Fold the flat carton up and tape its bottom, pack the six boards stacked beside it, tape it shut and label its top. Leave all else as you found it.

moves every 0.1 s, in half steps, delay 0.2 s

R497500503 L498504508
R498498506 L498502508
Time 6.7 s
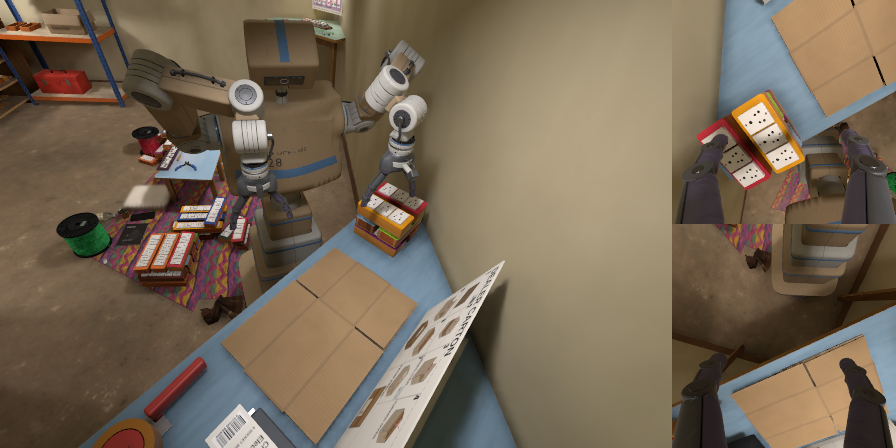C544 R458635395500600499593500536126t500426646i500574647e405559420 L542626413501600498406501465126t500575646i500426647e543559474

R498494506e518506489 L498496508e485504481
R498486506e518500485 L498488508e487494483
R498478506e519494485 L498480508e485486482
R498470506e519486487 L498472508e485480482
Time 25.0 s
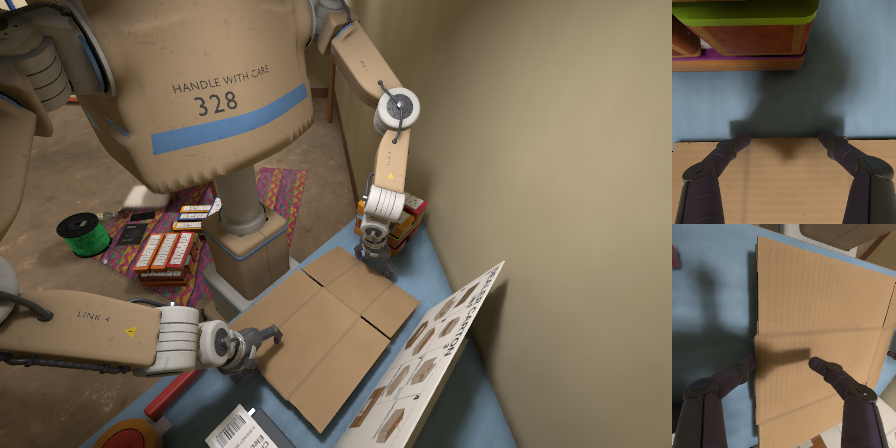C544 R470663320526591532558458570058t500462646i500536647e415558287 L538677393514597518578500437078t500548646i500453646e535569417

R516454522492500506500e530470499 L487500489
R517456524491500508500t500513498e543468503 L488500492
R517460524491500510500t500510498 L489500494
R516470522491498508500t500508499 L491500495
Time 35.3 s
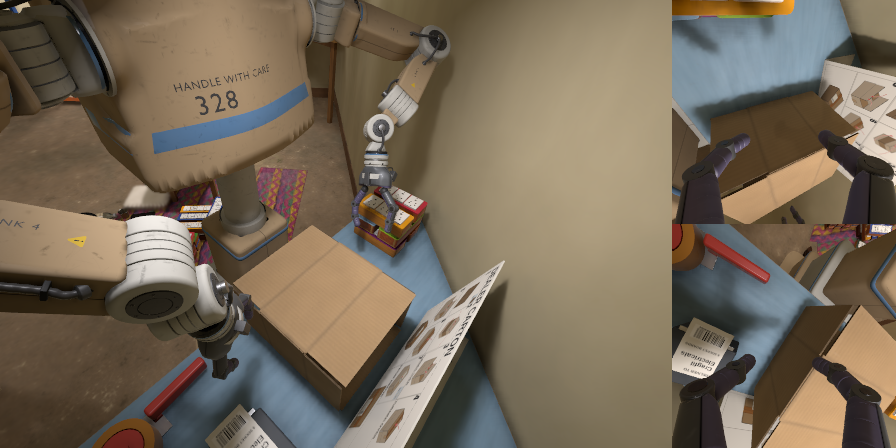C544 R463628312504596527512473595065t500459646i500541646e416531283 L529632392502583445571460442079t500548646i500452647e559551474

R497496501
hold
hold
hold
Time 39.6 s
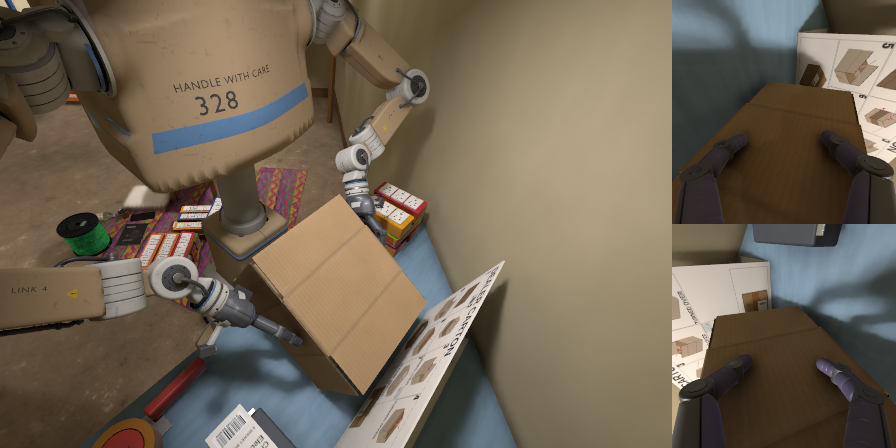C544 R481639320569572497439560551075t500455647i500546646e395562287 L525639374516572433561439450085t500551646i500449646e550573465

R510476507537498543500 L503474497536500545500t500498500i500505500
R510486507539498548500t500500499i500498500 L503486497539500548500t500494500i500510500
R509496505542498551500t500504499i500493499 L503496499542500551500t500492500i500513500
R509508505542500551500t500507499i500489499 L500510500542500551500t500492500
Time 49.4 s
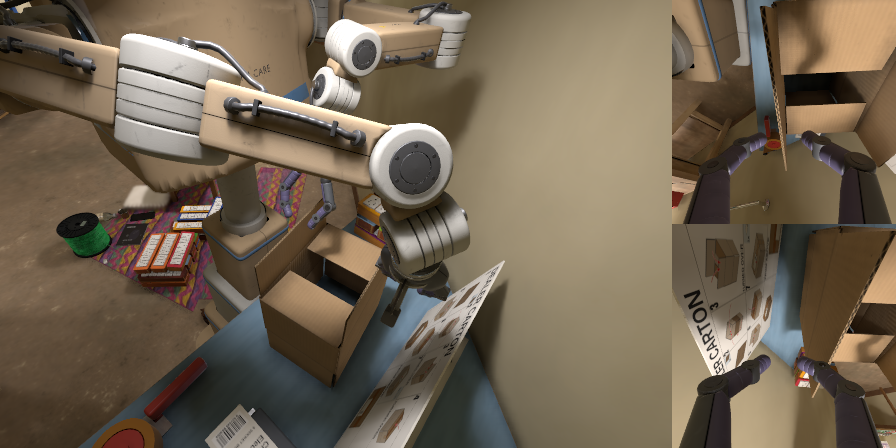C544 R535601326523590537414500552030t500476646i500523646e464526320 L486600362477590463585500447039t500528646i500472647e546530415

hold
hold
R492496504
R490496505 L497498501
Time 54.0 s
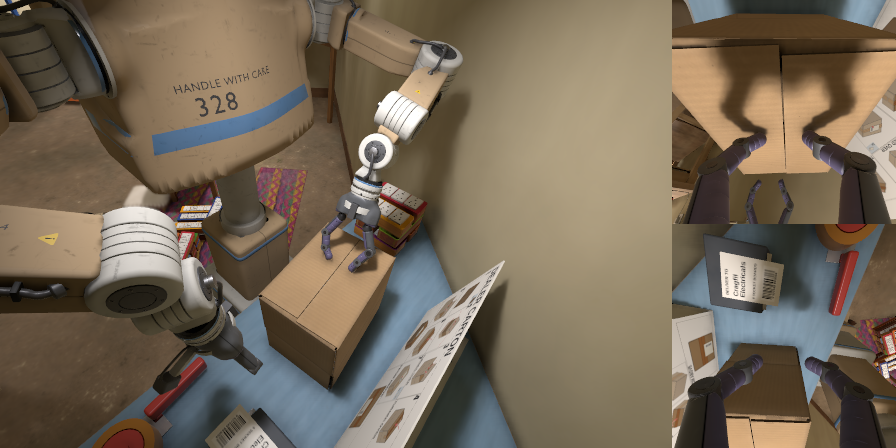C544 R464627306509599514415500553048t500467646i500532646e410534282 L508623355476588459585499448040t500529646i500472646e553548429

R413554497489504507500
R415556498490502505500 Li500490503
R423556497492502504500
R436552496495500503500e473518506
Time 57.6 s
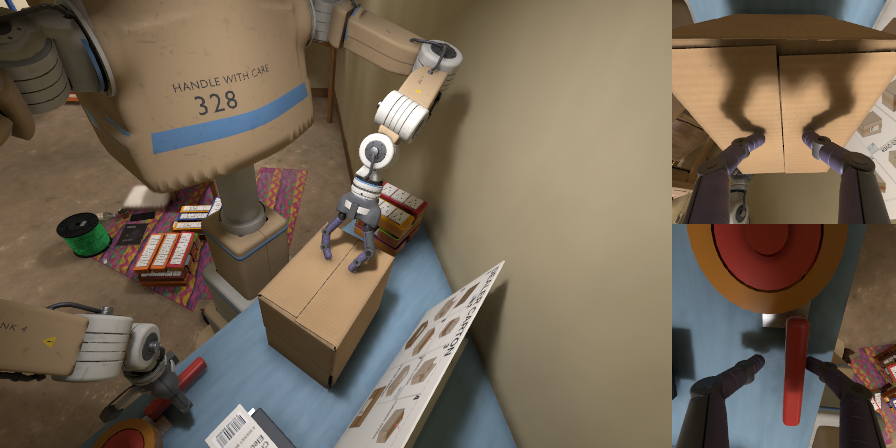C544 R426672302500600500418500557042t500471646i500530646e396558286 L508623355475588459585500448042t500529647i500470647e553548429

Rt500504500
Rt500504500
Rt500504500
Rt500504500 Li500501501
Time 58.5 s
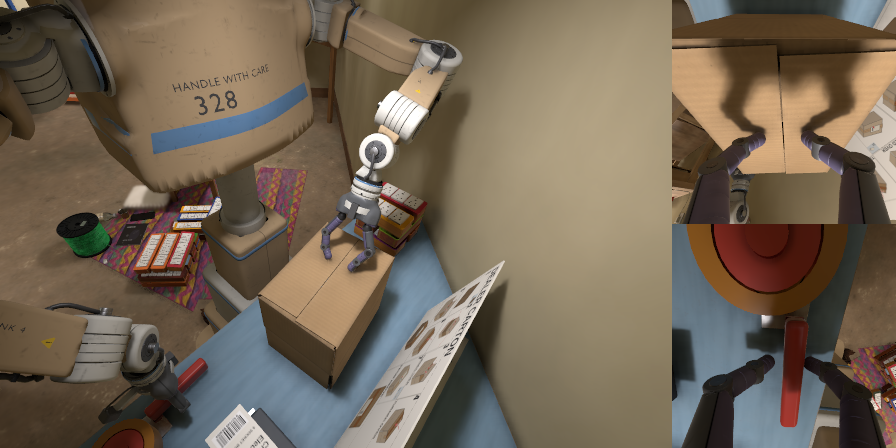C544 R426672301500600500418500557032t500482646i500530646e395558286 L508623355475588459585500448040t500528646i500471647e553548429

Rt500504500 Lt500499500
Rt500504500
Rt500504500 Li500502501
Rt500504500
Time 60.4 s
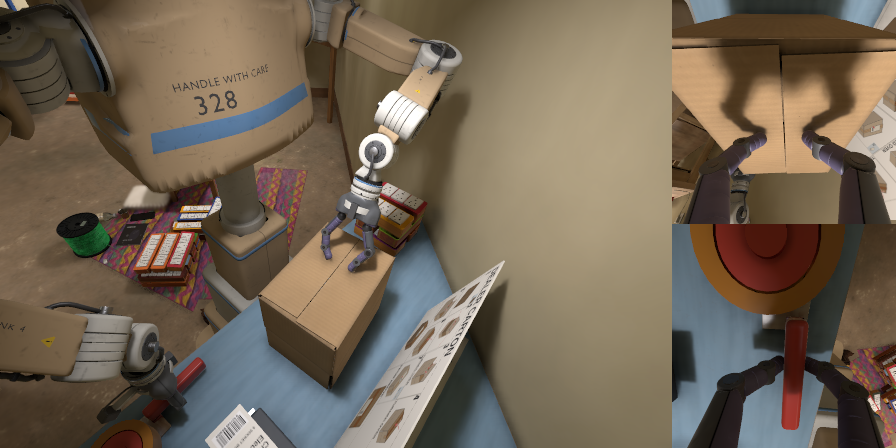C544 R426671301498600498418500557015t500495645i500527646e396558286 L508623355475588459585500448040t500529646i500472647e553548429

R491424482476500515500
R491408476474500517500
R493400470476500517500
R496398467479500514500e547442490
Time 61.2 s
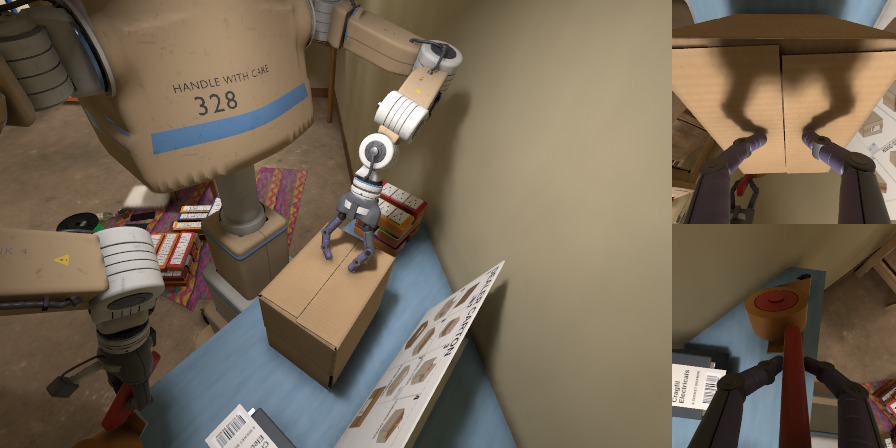C544 R423636289481594471418501557016t500494645i500526646e407541282 L508623355475588459585500448040t500529646i500472647e553548428

R532396485502502501500e508400515
R542400493505506497500e502412520
R555406499508512494500e500428519
R565412502509518492500e511430525 Lt500498500
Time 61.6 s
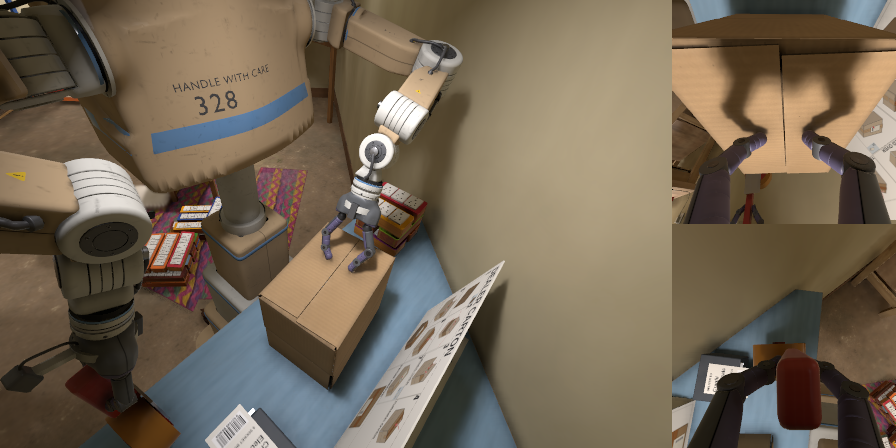C544 R428615285480593470418501558016t500494645i500526646e410519283 L508623355475588459585500448040t500529646i500472647e553548429

R572420504509526490500e523440526
R578426506510534488500e526458523
R580428507511538487500e528466524
R577434508511538487500e533462529
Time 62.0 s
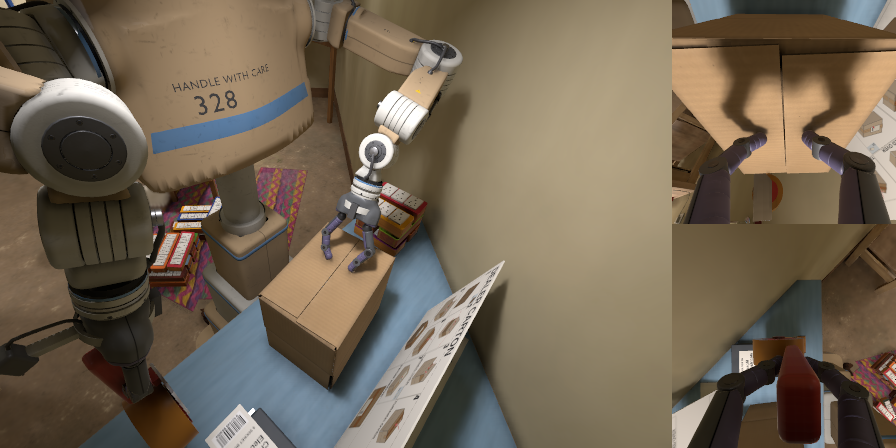C544 R443597285482596480429501571016t500494645i500526646e411503288 L508623355475588459585500448040t500529646i500472647e553548429

R574442513509542486500e537468529 Li500500501
R563456518504548487500e534484519
R555472526500554487500e528496511
R547484532497558489500e527502509 Li500500501
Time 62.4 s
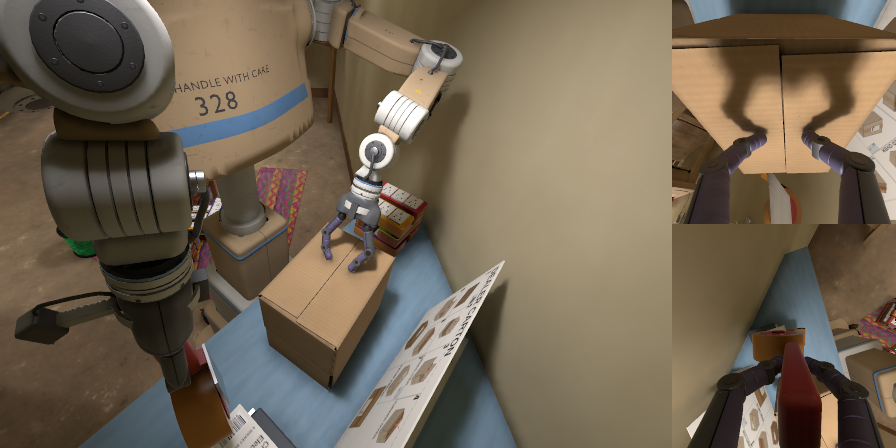C544 R460584287487599492455501589016t500494645i500526646e418496294 L508623355475588459585500448040t500529646i500472647e553548429

R541492536495558488500e525496512 Li500500501
R540496540495560488500e525494514 Li500501500
R534494544495560490500e525498512 Li500501500
R527492548494558492500e527500513 Li500500501
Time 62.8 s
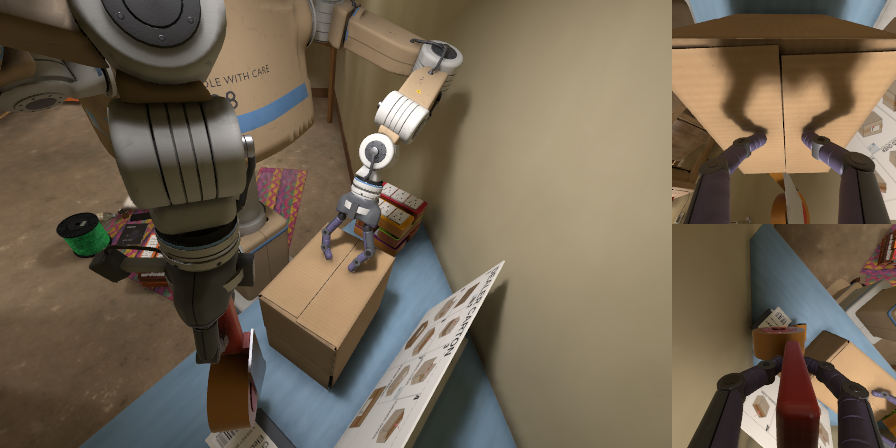C544 R470582293492600495492505600016t500494645i500526646e423495296 L508623355475588459585500448040t500528646i500472647e553548429

R518492548494554494500e526490519 Lt500499499i500500501
R510492547493548496500e526486523
R505490537494534498500e520492517
R502492526498522499500e515498511
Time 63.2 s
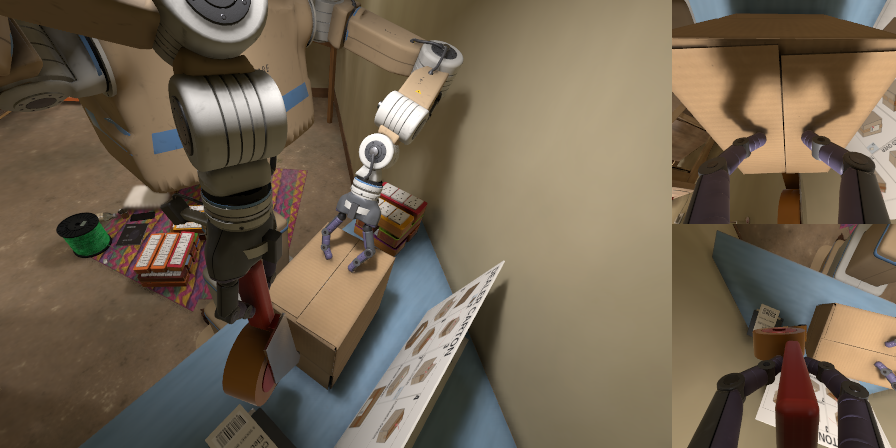C544 R476582303496600492539509592016t500494645i500526646e428493300 L508623355475588459585500448040t500528646i500472646e553548429

R500496513500510500500
R498496506
Lt500499501
R497494501
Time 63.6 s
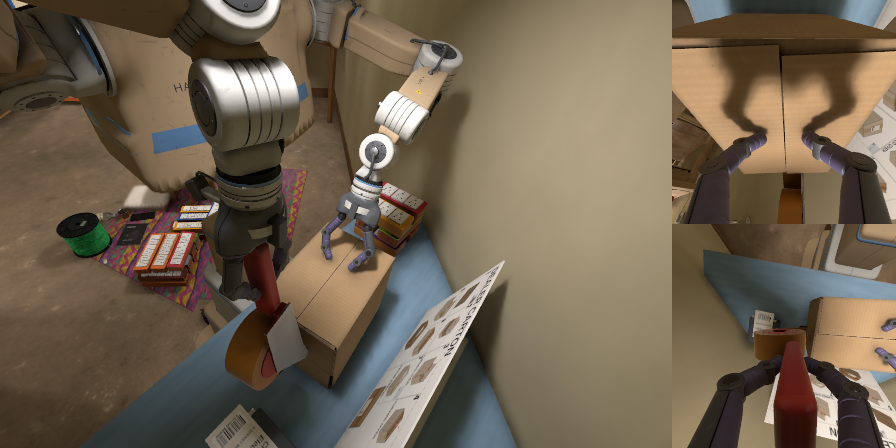C544 R477581308495599491552510585016t500494645i500526646e431492302 L508623355475588459585500448040t500529645i500472646e553548428

hold
hold
R497496501 Lt500499500
R496496501
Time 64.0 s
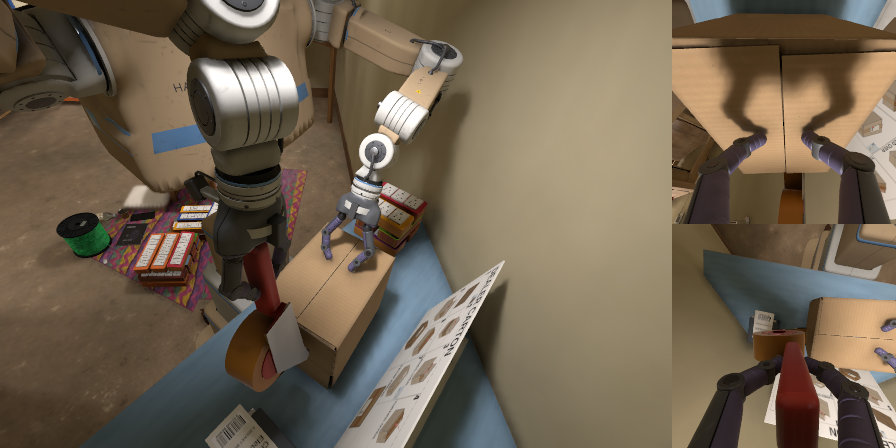C544 R477581308495599491552510585016t500494645i500526646e431492302 L508623355475588459585500448040t500528646i500472647e553548429

hold
R499496502498502499500
hold
hold
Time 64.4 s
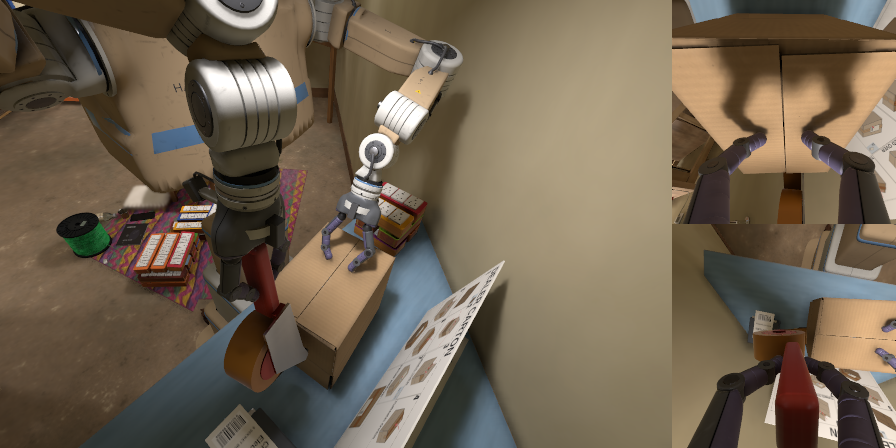C544 R477581308495599491552510585016t500494645i500526646e431492302 L508623355475588459585500448040t500528646i500472647e553548429

R496496507
R494496513503498499500
R495496522505498497500
R498498527505500497500
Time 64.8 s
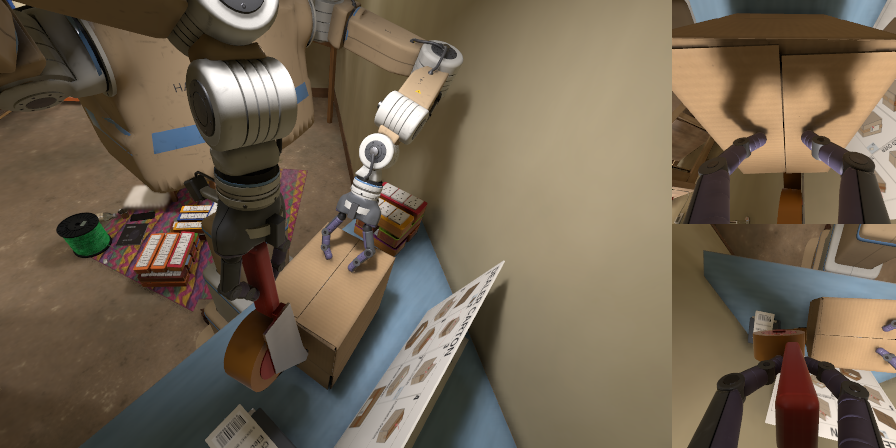C544 R477581308495599491552510585016t500494645i500526646e431492302 L508623355475588459585500448040t500528646i500472647e553548429

R505500531506500496500 L497510503
R510500535508500496500
R511500531508500496500 Lt500500499
R513498525506500496500t500523487i500461481 Lt500500499
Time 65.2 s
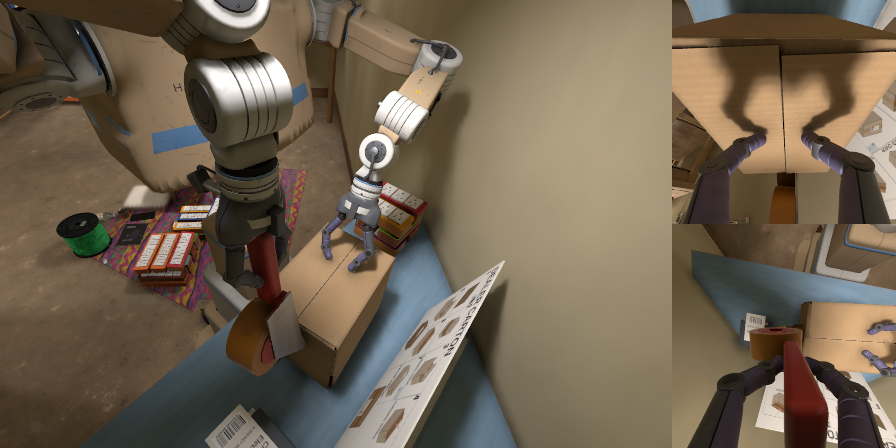C544 R477582314497600496552505585015t500495644i500527646e430493301 L508623355475588459585500448040t500528646i500472646e553548429

R510496520 Lt500501500
R508496515506498496500 Lt500500501i500499501
R505496510506498496500
hold
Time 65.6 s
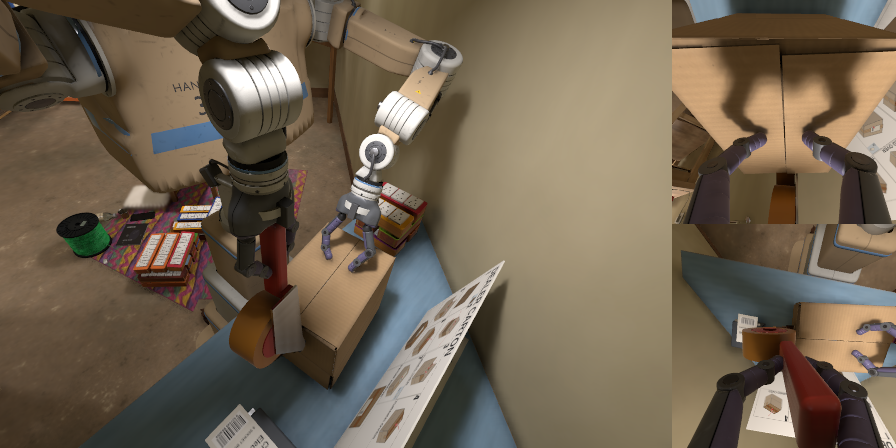C544 R479583318498600498552503585015t500493645i500525646e433494302 L508623355475588459585500448040t500529645i500472646e553548429

hold
hold
R503494509
R506492514
R509488518
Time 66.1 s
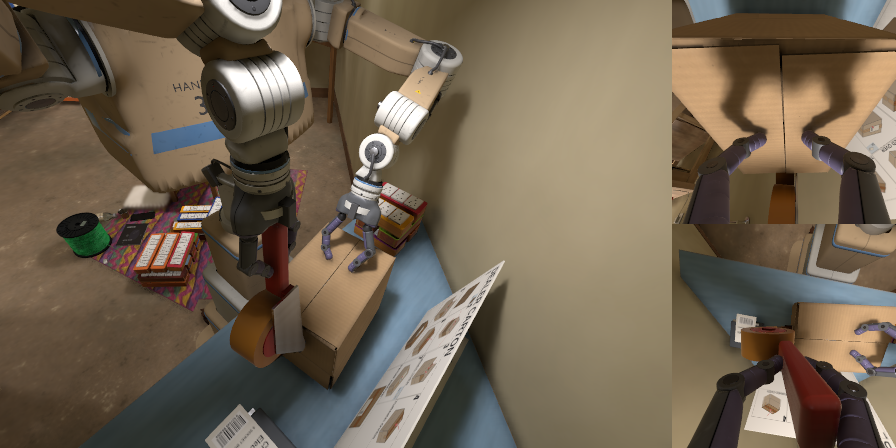C544 R480583319498600498552503585015t500493646i500525646e433494302 L508623355476588459585500448040t500528646i500472646e553548429

R509480518t500526484i500464482
R508470515
R505460512 Li500499502
R503454509501498498500e491474516
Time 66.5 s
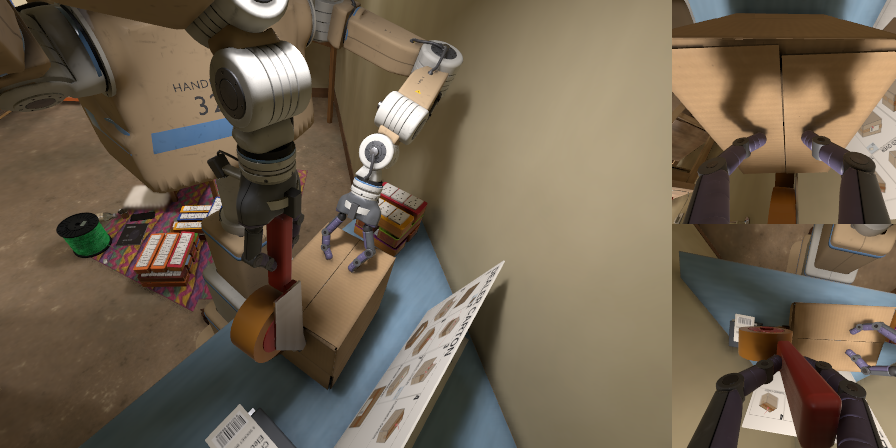C544 R481581321498600497552503585016t500492646i500524646e435493303 L508623355476588459585500448040t500528646i500472646e553548429

R503452505496498501500e496462532
R499452502490498505500e503456549
R497454497484500510500e512456562
R495464496484500510500t500528483i500465483e515466557
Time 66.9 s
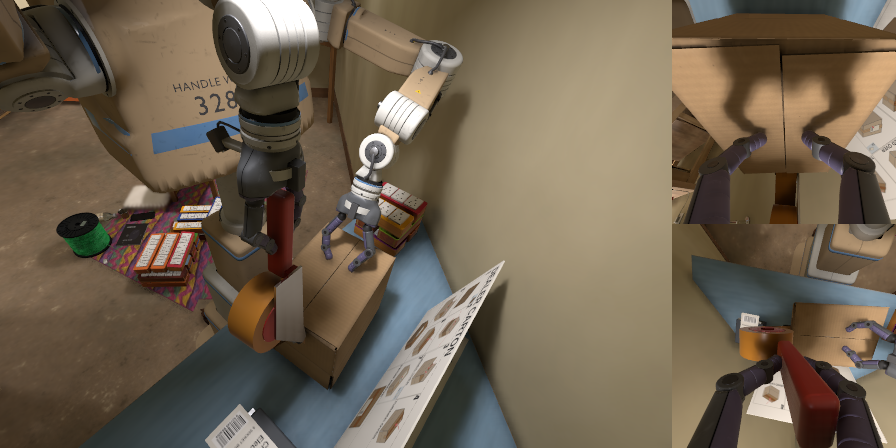C544 R481572322496600493552508585016t500492646i500524646e434487309 L508623355475588459585500448040t500529646i500472647e553548429

R497474497487500506500e513478544
R496484499492500504500e510490526
Re507498511 Li500498501
R498496499498500499500t500529482i500467485
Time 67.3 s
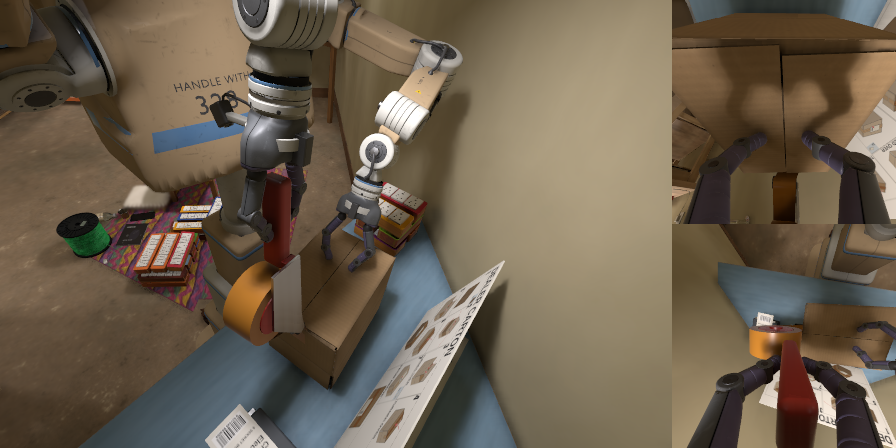C544 R481566321489598483551520584015t500492646i500523645e436479320 L508623355475588459585500448040t500529646i500472647e553548429

hold
hold
R499496504
R502496507
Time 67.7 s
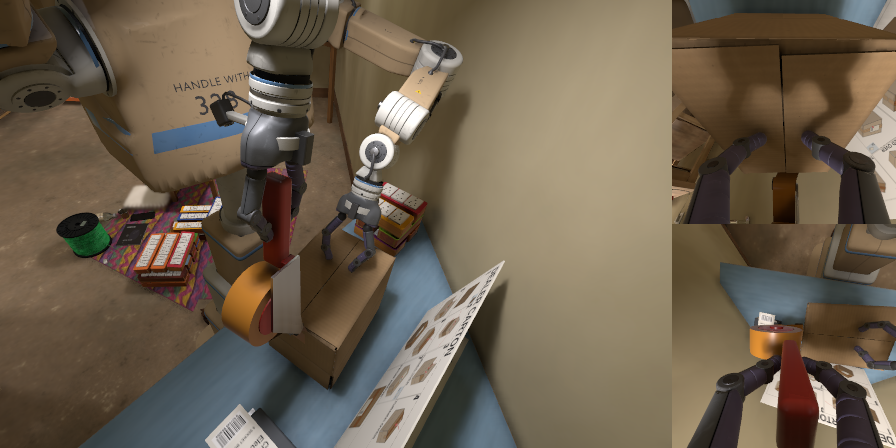C544 R481566320489598482551521584015t500492646i500524645e437479321 L508623355475588459585500448040t500528646i500472646e553548429

R507496511
R510496514497500501500
R512498516
R512500514
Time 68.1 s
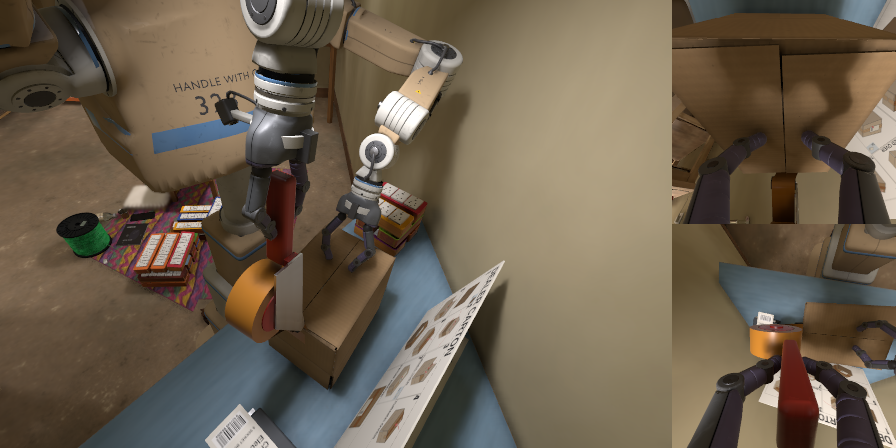C544 R482566322489598482551521584015t500492646i500524645e438479322 L508623355475588459585500448040t500528646i500472646e553548429

R507502511
R502504507
R499502502
R497502501
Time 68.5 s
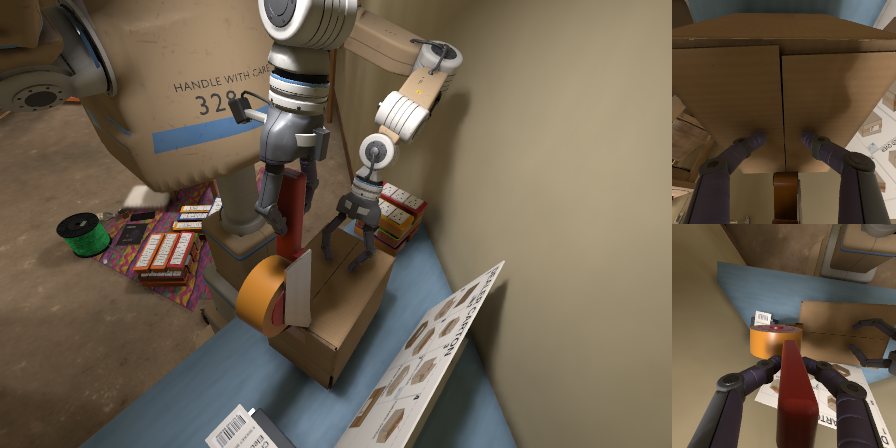C544 R485567324489598482551521583015t500492646i500524645e441480325 L508623355475588459585500448040t500528646i500472646e553548429

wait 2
Lt500501500i500497501
Li500497502
Lt500505500i500493501
R501502504 Li500492502
R503502509501500498500 Lt500506501
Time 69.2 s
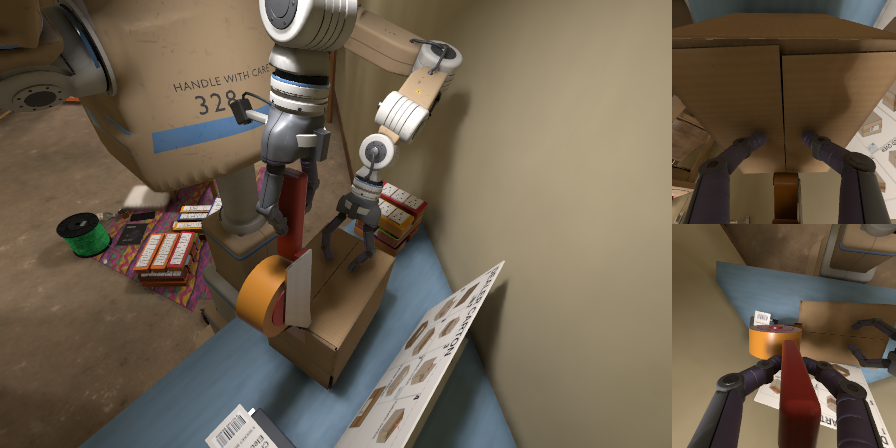C544 R485567325489598482551521583015t500492646i500524645e441480325 L508623355475588459585500448040t500529646i500472646e553548429

R508500520503500497500 Lt500506501i500491502
R512500527505500497500 Lt500506501i500490502
R517500533505500497500 Li500489502
R520498536506500496500 Lt500506501i500489502
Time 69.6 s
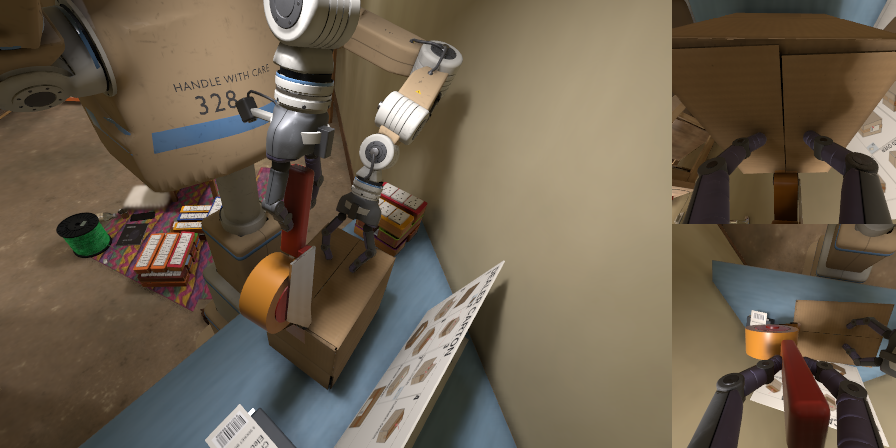C544 R487567327490598483551519584015t500493646i500525646e442481325 L508623355475588459585500448042t500531646i500472646e553548429

R518496535506500496500 L494508504i500488502
R512496529506500496500 L494506506
R504488514506500496500 L496498507i500488502
R496478499505500497500 L497488510500500500500
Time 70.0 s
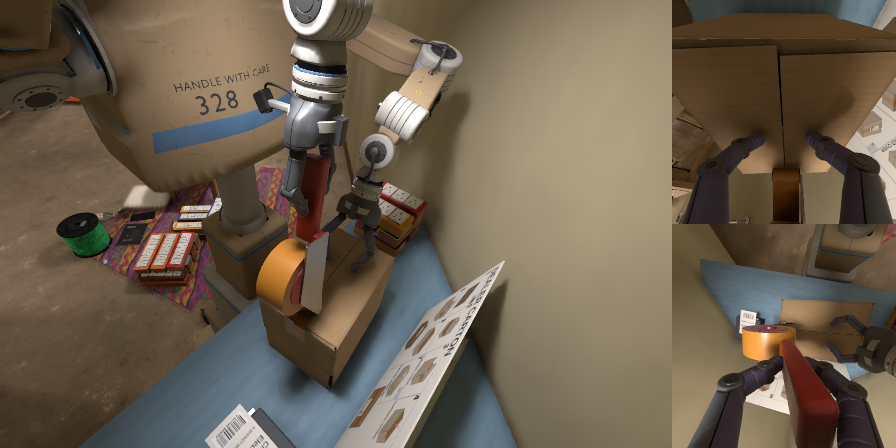C544 R491567335492599486551516584015t500493645i500525646e445482328 L508623355475588459585500448046t500533646i500470646e553548428

R488460486503498497500e476480497 L496472513i500497501
R482446477503494499500e466474500 L494458519496500501500t500492498i500515497
R481438469504486499500e466472502 L490452530492498504500t500482496i500531492e519476531
R482434463504480499500e465474505 L488452538490496505500t500498500i500503499
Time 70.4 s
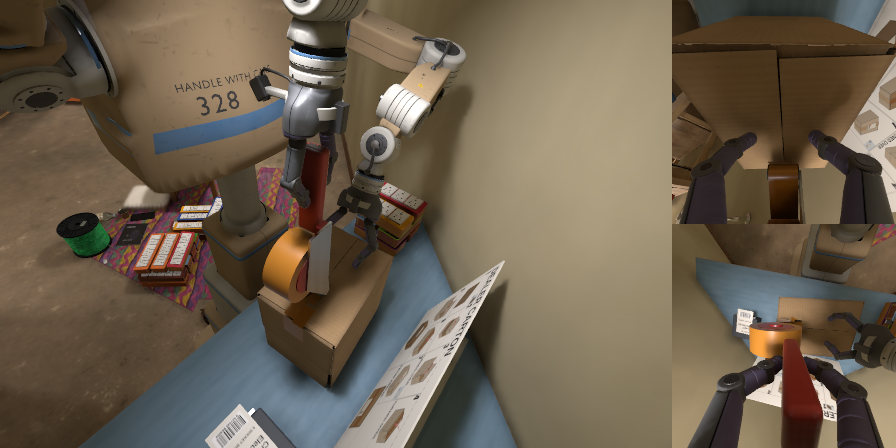C544 R491561333494599490551512585015t500493646i500525646e442480327 L508619357475587458586500448059t500537647i500461648e554546430

R486436464504476499500e471478512 L487456542489496507500t500503501i500494501
R491446468504474499500e481482515 L485464539491498508500i500487503
R495460477503480499500e489488515 L488474530492498506500
R494472486502486501500e496494511 L491484520
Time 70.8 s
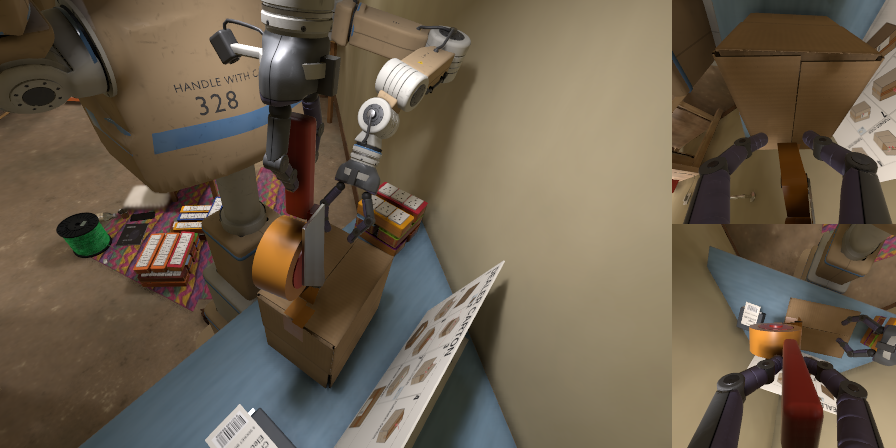C544 R488550326496600493539508592015t500493646i500525646e433474327 L506610364473584452587499451039t500530646i500474646e558543439

Re501498509 L494492511497500501500
R496494499 L497496503
hold
hold
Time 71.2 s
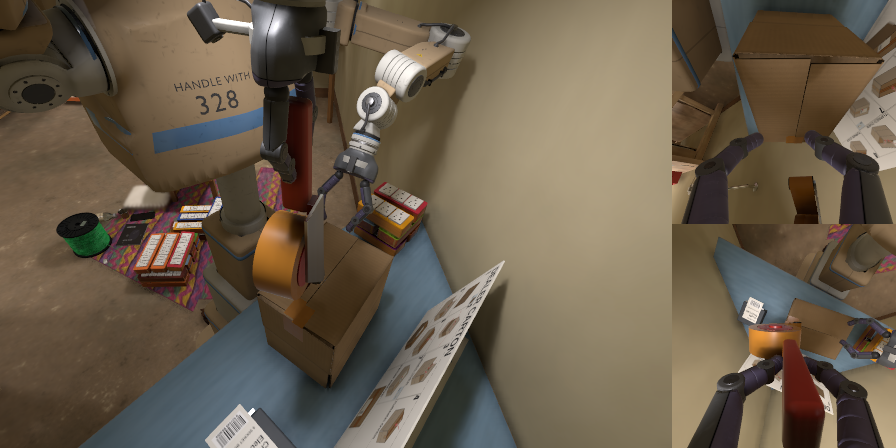C544 R488544322497600495528505596015t500493646i500525646e431471329 L505606369472581448587499451047t500532646i500468647e560542445

hold
hold
R495498503
R493498502
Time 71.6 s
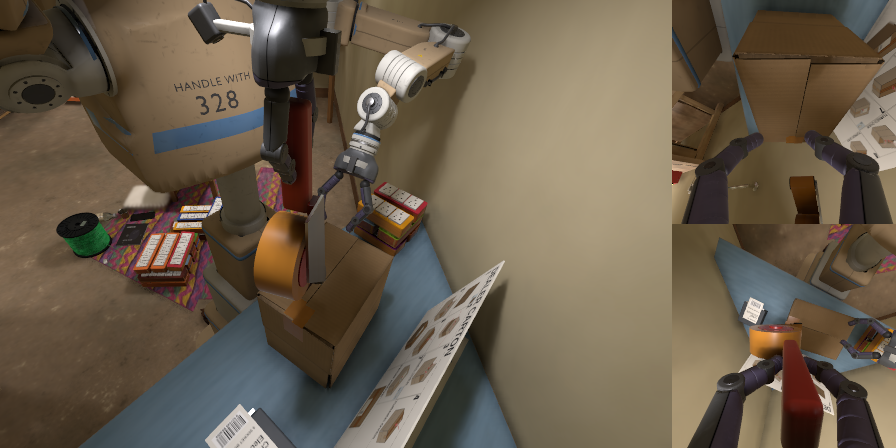C544 R488544322497600495528506596015t500493646i500525646e431471329 L505607369472581448587499451047t500532646i500468647e560542445

hold
hold
hold
B500501504
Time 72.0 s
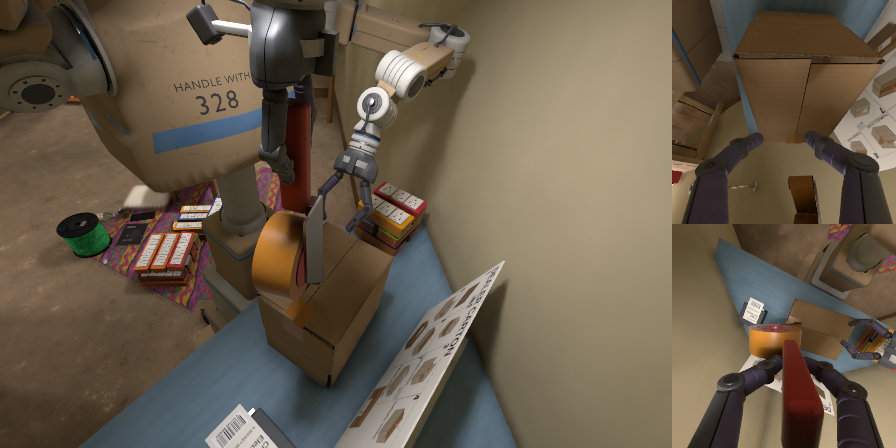C544 R487544322497600495528506596015t500493646i500525646e431471329 L505607369472581448587499451047t500532646i500468647e560542445

B500504516
B499509532
B498514547
B497516557
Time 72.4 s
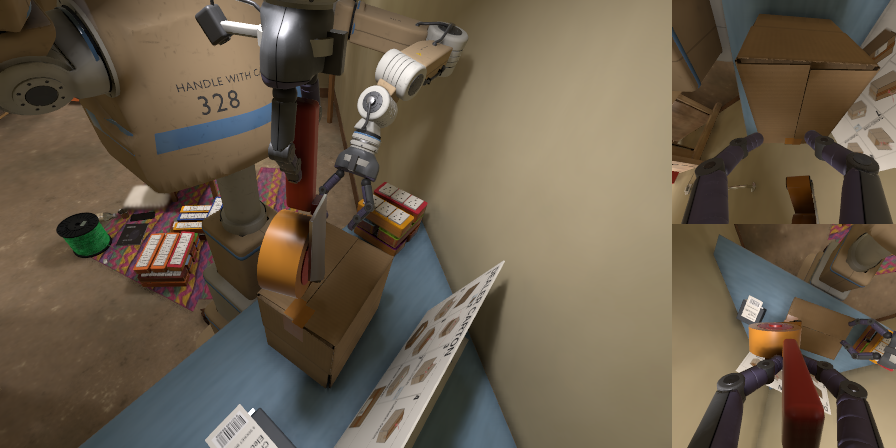C544 R491544324497600495525505597015t500493646i500525646e433471329 L507607371474581447589499454047t500532646i500468647e560542448

B497518565
R497496503 B497519567
B498518562
B498516555
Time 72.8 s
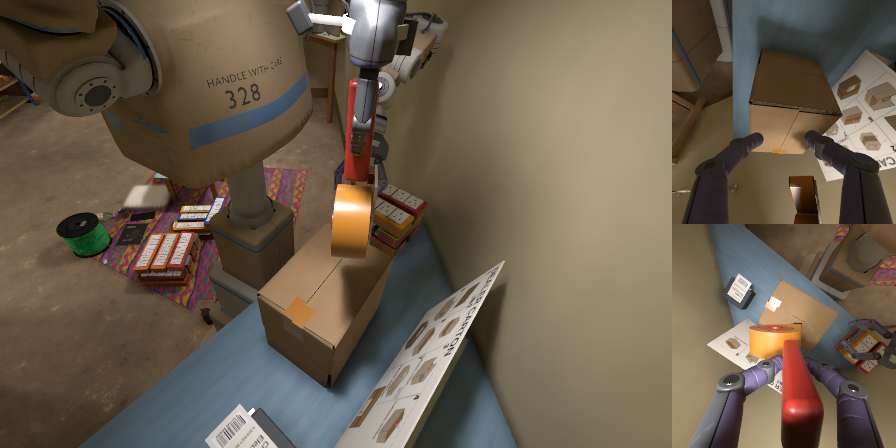C544 R510544342498600494507506600015t500493646i500525646e450471335 L517607391483581443596499471047t500532646i500468647e555542474

B498513545
B499508529
B500504514
hold
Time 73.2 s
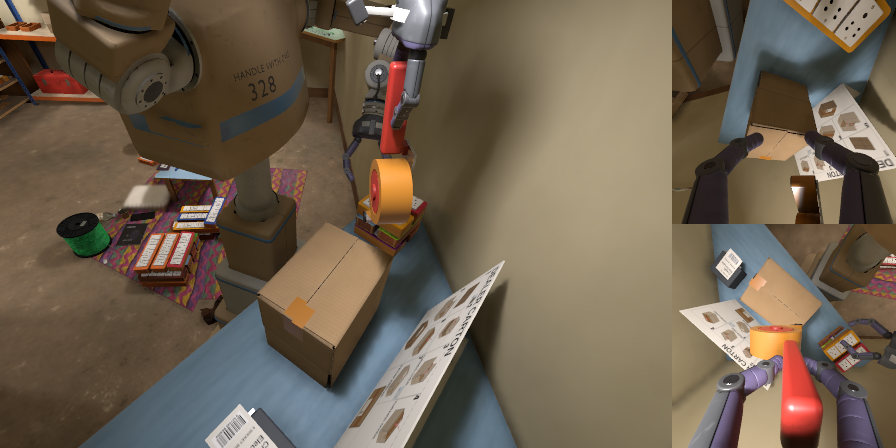C544 R523544360499600494491506599015t500493646i500525646e467471344 L522607409492581441599500486047t500532646i500468647e546542498

hold
hold
hold
hold
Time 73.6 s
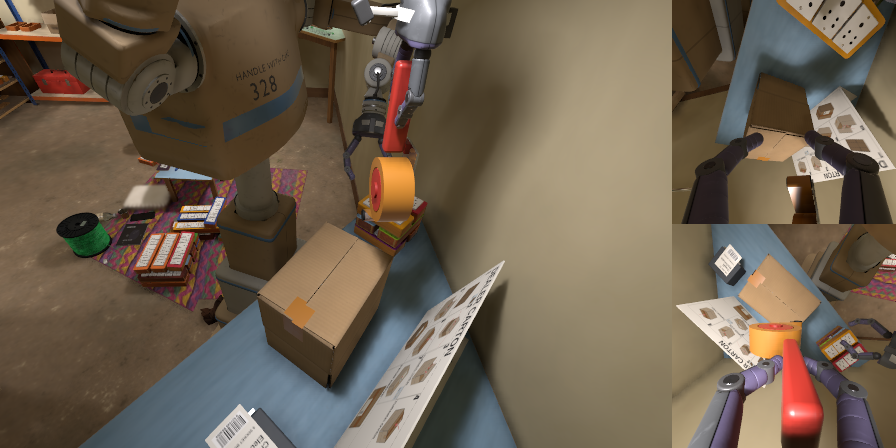C544 R524544360499600494490505599015t500493646i500525646e469472345 L523607410493581441599499488047t500532646i500468647e545542501

hold
hold
hold
R497496501500490500500 L490498493498498499500t500489500i500511500
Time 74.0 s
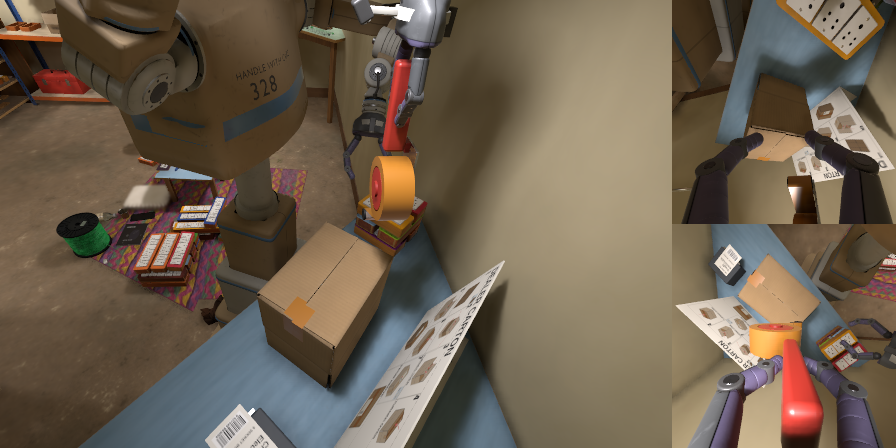C544 R524544361499600494490506599015t500493646i500525646e469471346 L523607410493581441599499487047t500532646i500468647e545542502

R499498504500478500500 L482500484496494499500t500488500i500512500
R501500504503464499500 L471502474494490500500t500488500i500512500
R504502506503448499500 L460504462492488499500t500498500i500502500
R504502506503438499500 L454504454492484499500t500492497i500512496
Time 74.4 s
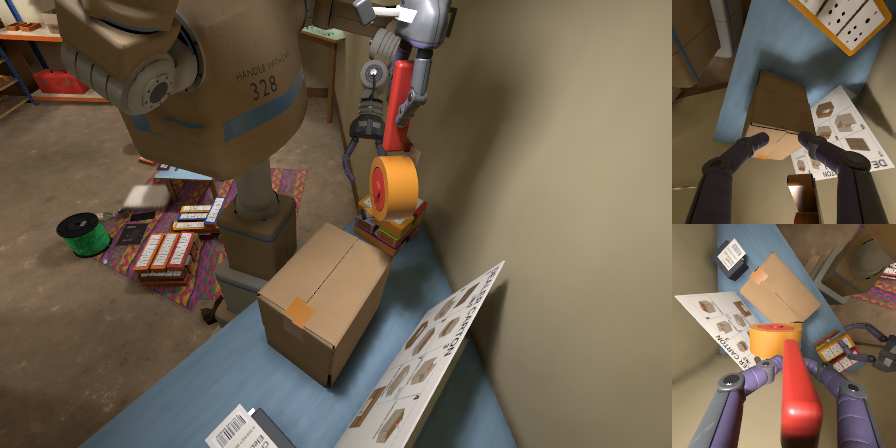C544 R524544361499600495478505598015t500493646i500525646e469471346 L520607408495579439600499491029t500522646i500477647e545543500

R506502508503430499500e509506497 L449504448490482499500t500495500i500505500
R508502509504428499500e509506499 L446506447489482501500t500496500
R510504509504428499500e508506501 L446506447489480501500i500501500
R508502509503426499500e511508499 L447506448488480498500t500489496i500517493
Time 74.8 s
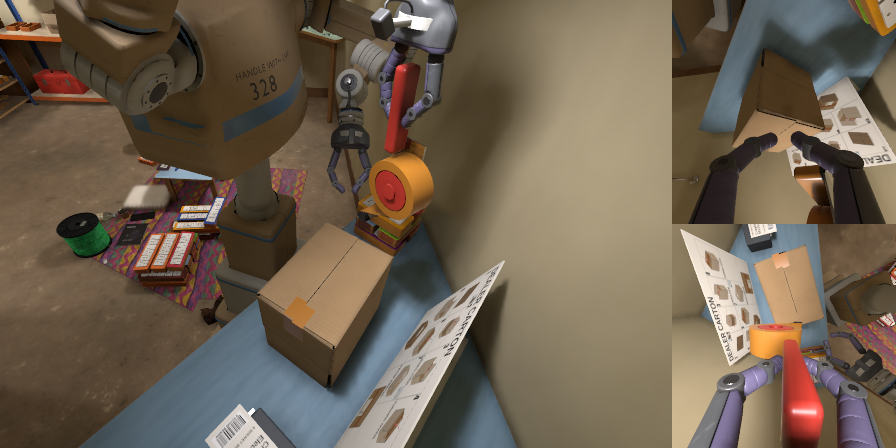C544 R526546363502600498435503576015t500493646i500525646e469472345 L510608397503575434600499503013t500515645i500485645e544549487

R507504511503424497500e510506501 L447508449488482498500t500501500i500501500
R508510520503426497500t500528482e508504507 L455508456490486499500t500495498i500507498
R509516526503426497500e511504512 L463508463492488499500t500505503i500492504
R509524537503428497500e515508513 L479512474496492501500
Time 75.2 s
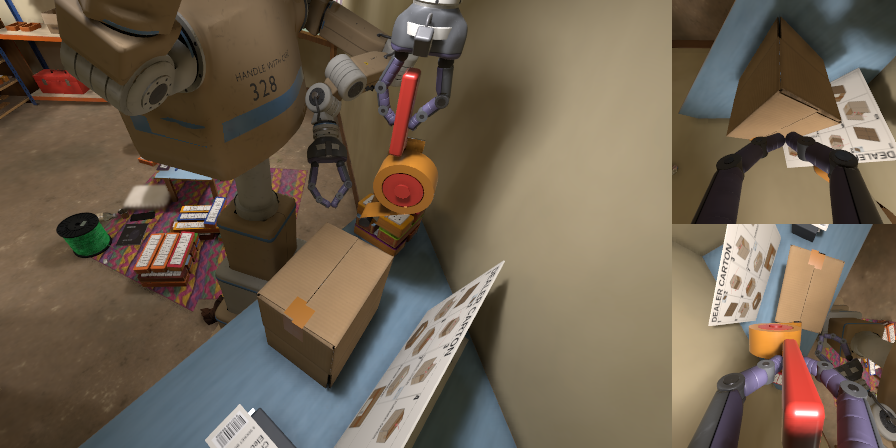C544 R529548365502600501404502529015t500493646i500525646e470473345 L500611385512569429599500517002t500511644i500492644e539556468

R509532545502426494500 L488516484498496499500t500504502
R509536549502428492500 L499516491
R508538553502428492500 L500518494
R506542548502434494500 L500516494
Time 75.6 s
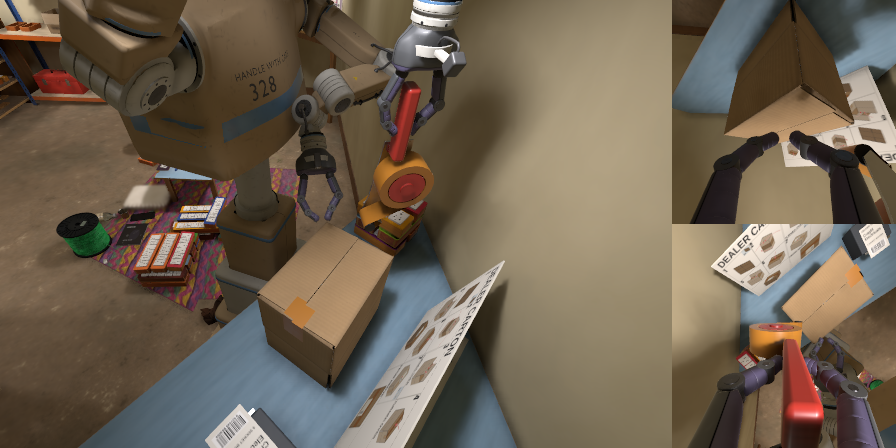C544 R532555373503600504404504473015t500493646i500525646e473474348 L496614379516567428598500522012t500515646i500486647e534562461

R504546541502438494500 L501514492
R499552529502450494500 L502512494
R492554518502460494500e527526494 L502510494
R490552512502468494500 L500508494
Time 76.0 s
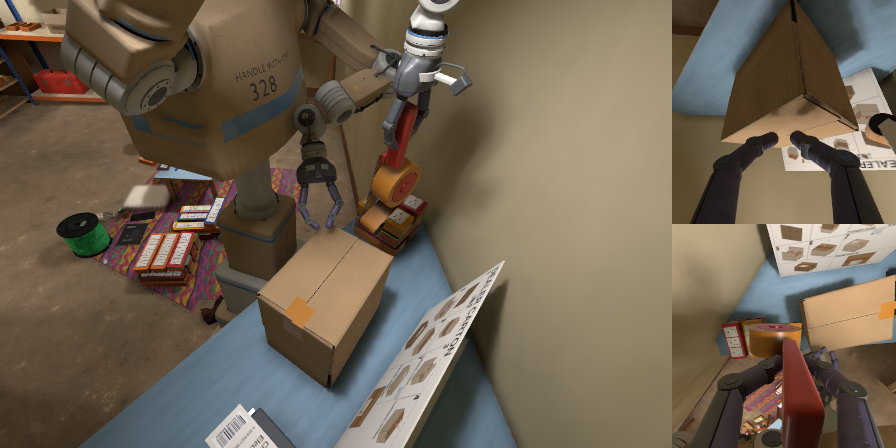C544 R533566383504600507428508431015t500493646i500525646e478477351 L497619377516567428598500522013t500515646i500486647e534562462

R489546507501476496500 L499508496
R492534506501484498500 L499504497
R495520503501490498500
R495506503e511512491 L497498501
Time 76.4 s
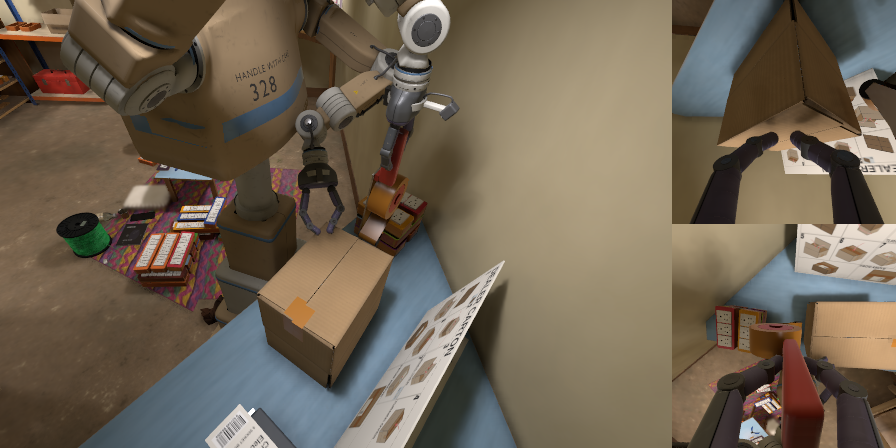C544 R532578385505600508446510417015t500493646i500525646e483482351 L498621376516567428598500522013t500515646i500486647e534562462

Re507508492
L497498501
hold
hold
